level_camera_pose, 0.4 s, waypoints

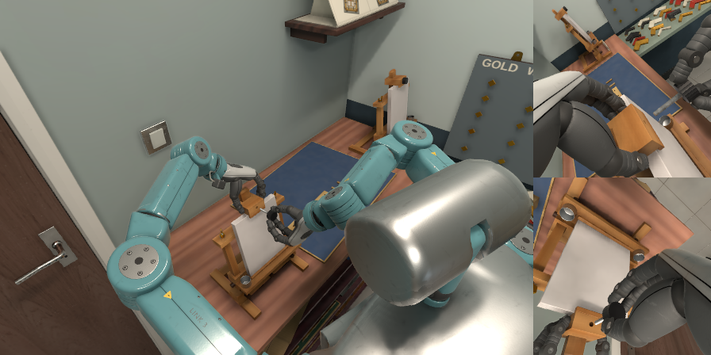R -13 570 534, -69 18 70, -13 93 -36, 17, tips 16 29 124, 24 61 126, 6 62 125. L -76 580 598, 15 98 -15, -71 0 -70, 48, tips 15 -15 125, 23 -78 125, 6 -78 125. Base. Camera 1696, -4 64 77, 100 6 0
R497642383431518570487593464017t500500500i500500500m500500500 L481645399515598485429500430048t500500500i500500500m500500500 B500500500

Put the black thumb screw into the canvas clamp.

R494643386432520571489592463002t502514496i498491497m501495498 L481645399515598485429500430033t503466491i498518497m500517495
